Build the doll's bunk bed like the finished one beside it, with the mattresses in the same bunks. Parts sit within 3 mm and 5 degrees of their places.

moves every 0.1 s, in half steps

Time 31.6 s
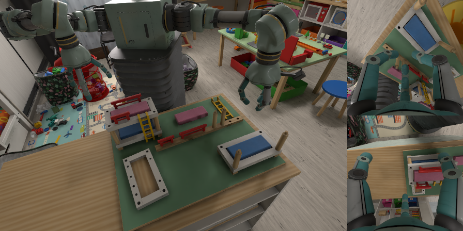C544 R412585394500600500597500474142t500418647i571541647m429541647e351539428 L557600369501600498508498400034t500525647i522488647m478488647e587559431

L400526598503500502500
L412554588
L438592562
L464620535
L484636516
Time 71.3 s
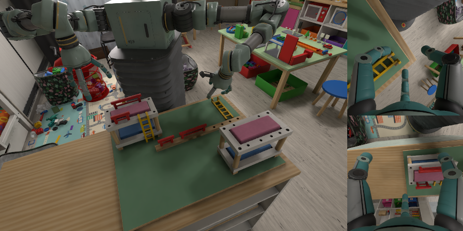C544 R412585394500600500597500474142t500418647i571541647m429541647e351539428 L539634432485588545473453584071t500546647i537479647m464479647e595560451

L498550499t500495500
L500552500t500495500
L499536502t500498499i497502499m503502499
Lt500493498i490506497m510506497
Lt500498500i500500499m499500500
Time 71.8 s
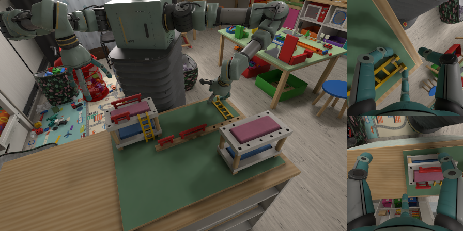C544 R412585394500600500597500474142t500418647i571541647m429541647e351539428 L539643432486588545473453584058t500540646i531482646m469482646e594562448

L499502502i503498501m497498501
Li505497501
Lt500496500i497502500m504502500
L499504502t500488500i490506500m510506500
Lt500488500i490506500m510506500
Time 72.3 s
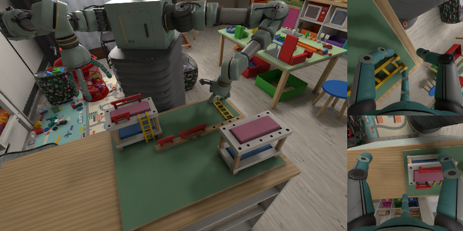C544 R412585394500600500597500474142t500418647i571541647m429541647e351539428 L539643432486588544473453584051t500534647i529483646m471483647e594562448

L498504503t500498500i498501500m502502500
Lt500502500i499500499m501500499
hold
hold
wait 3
L499498502
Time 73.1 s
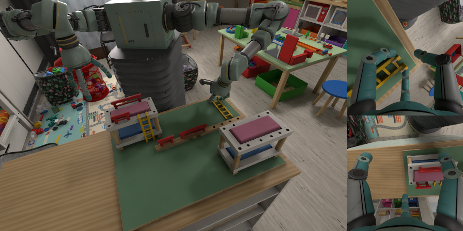C544 R412585394500600500597500474142t500418647i571541647m429541647e351539428 L539644432486588544473453584046t500531647i527485646m473485646e594562448

L499472502497500501500
L499440502496500500500
L498408503492500498500e512480544
L497390505489500496500e512484548
L497378505485500494500e510488549
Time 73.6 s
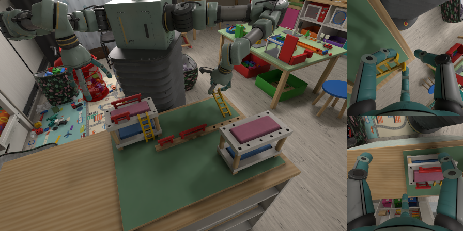C544 R412585394500600500597500474142t500418647i571541647m429541647e351539428 L539627432487591539472459587046t500531647i527485646m473485646e596559455

L497376505485500494500
L497386505485500494500
L497402505489500496500
L497438505492500498500
L498472503
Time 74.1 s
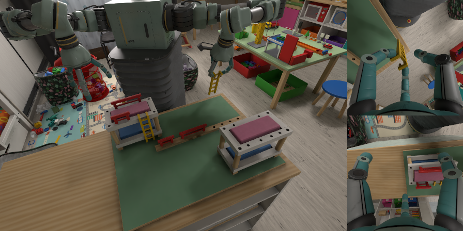C544 R412585394500600500597500474142t500418647i571541647m429541647e351539428 L539605432490595530471468590046t500531647i527485646m473485646e597557461

hold
hold
hold
L498502503
hold
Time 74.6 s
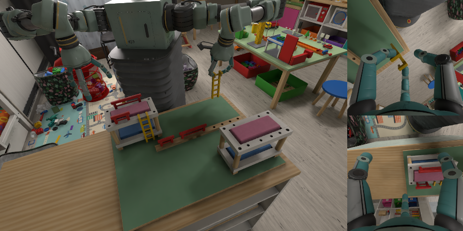C544 R412585394500600500597500474142t500418647i571541647m429541647e351539428 L539605432490595530471468590046t500531647i527485646m473485646e597556461

hold
hold
hold
hold
hold
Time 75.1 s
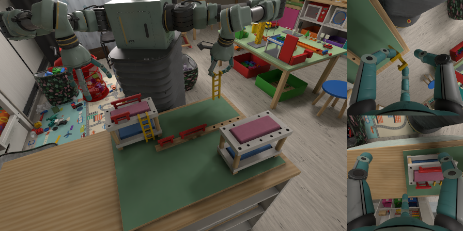C544 R412585394500600500597500474142t500418647i571541647m429541647e351539428 L539605432490595530471468590046t500531647i527485646m473485646e597556461

hold
hold
hold
hold
hold
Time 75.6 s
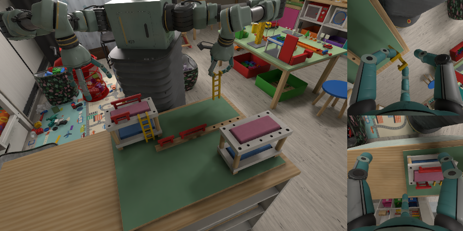C544 R412585394500600500597500474142t500418647i571541647m429541647e351539428 L539605432490595530471468590046t500531647i527485646m473485646e597556461

hold
hold
hold
hold
hold
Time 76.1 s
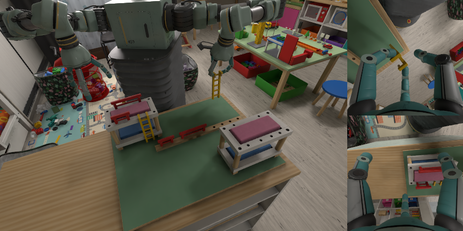C544 R412585394500600500597500474142t500418647i571541647m429541647e351539428 L539605432490595530471468590046t500531647i527485646m473485646e597556461

hold
hold
hold
hold
hold
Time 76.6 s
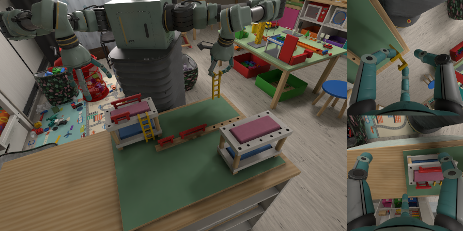C544 R412585394500600500597500474142t500418647i571541647m429541647e351539428 L539605432490595530471468590046t500531647i527485646m473485646e597556461

hold
hold
hold
hold
hold
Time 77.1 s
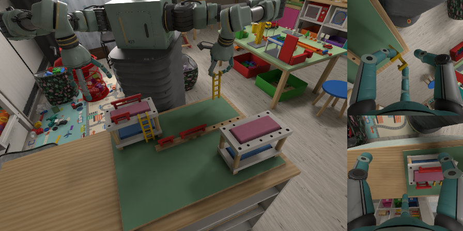C544 R412585394500600500597500474142t500418647i571541647m429541647e351539428 L539605432490595530471468590046t500531647i527485646m473485646e597556461

hold
hold
hold
hold
hold
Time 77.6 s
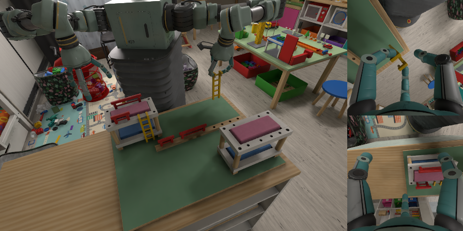C544 R412585394500600500597500474142t500418647i571541647m429541647e351539428 L539605432490595530471468590046t500531647i527485646m473485646e597556461

hold
hold
hold
hold
hold
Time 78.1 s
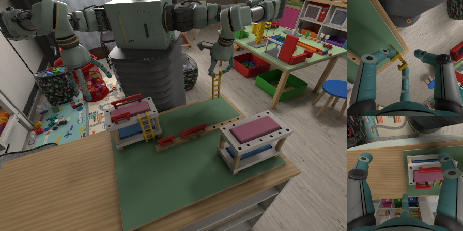C544 R412585394500600500597500474142t500418647i571541647m429541647e351539428 L539605432490595530471468590046t500531647i527485646m473485646e597556461

hold
hold
hold
hold
hold
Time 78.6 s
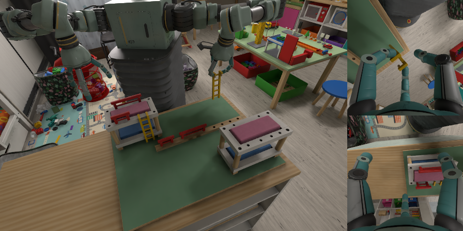C544 R412585394500600500597500474142t500418647i571541647m429541647e351539428 L539605432490595530471468590046t500531647i527485646m473485646e597556461

hold
hold
hold
hold
L498472499500498500500t500499499i497501499m503501499
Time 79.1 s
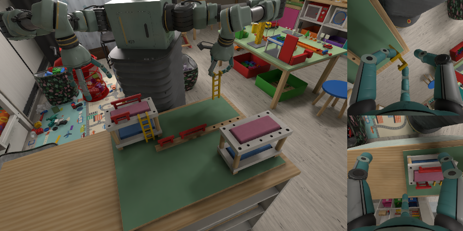C544 R412585394500600500597500474142t500418647i571541647m429541647e351539428 L539605432490595530471468590046t500531647i527485646m473485646e597556461

L500438496500494500500t500498499i496501499m504502499
L507400479500480500500t500497499i495502499m506503499
L513384459500464500500
L523388430500440500500
L531408407500420500500
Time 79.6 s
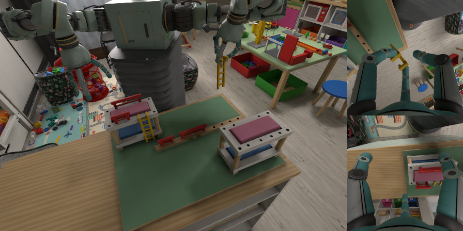C544 R412585394500600500597500474142t500418647i571541647m429541647e351539428 L542582423482595526448469580042t500528645i527486646m474487646e596555456

L538436391502406501500
L541460385502398501500
L542476384503396499500
L540482383501396498500
L540482383499396497500
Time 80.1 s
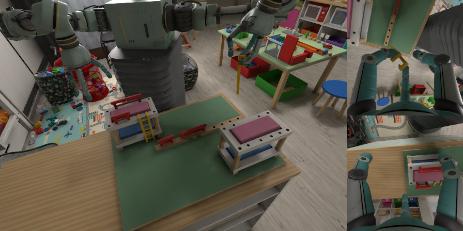C544 R412585394500600500597500474142t500418647i571541647m429541647e351539428 L551573396468594508408467519042t500528645i527486646m474487646e594555447

L540482383498396499500
L539482380498396499500e476500443
L538484382498396499500e472494439
L538482382498396499500
L538482382498396499500
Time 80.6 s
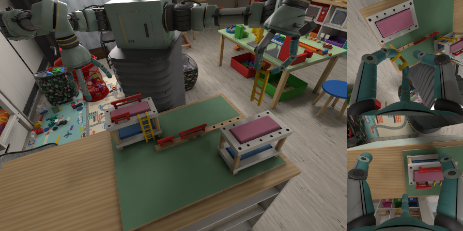C544 R412585394500600500597500474142t500418647i571541647m429541647e351539428 L560568368472594482422467447042t500528645i527486646m474487646e589555436

L537482379498396499500e458478427
L536482378499396497500e453462428
L536484378497396496500e448450428
L537490379497394496500e441446426
L536512381497396496500e434454425
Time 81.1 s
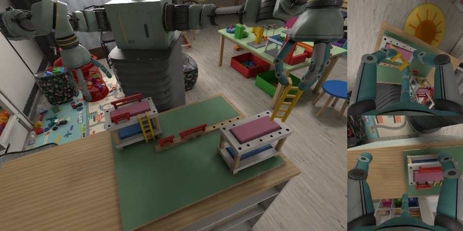C544 R412585394500600500597500474142t500418647i571541647m429541647e351539428 L570565340493595468484468407042t500528645i527486646m474487646e579549420

L536542385497402496500e428474424
L529582406497420496500e440508435
L522616432497440496500
L512640461497464496500
L506646485
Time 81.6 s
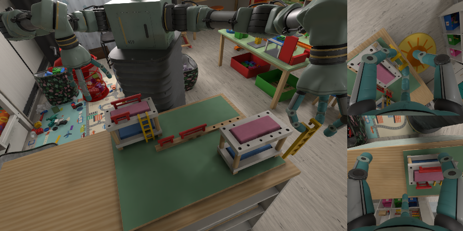C544 R412586394500600500597500474142t500418647i571541647m429541647e351539428 L575587322510594469531467411042t500528645i527486646m474487646e569552408

L498636512498494499500
L489616533
L482578549
L477542558
L478514561
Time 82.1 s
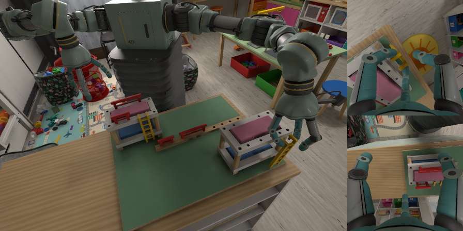C544 R412585394500600500597500474142t500418647i571541647m429541647e351539429 L573606330511594468532466411042t500528645i527486646m474487646e577564417

L479504555
L486500538500500500500
hold
hold
hold
